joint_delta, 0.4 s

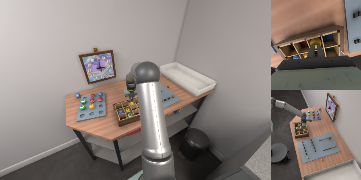R joints 21 39 6 90 -5 51 3, 586 -166 82, 0 0 -100, -29 -96 0, 9. Torso joints 530. Camera 9 109 704, 69 -37 -62, -47 -88 0

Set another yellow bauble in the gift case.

R503510502504503485496510
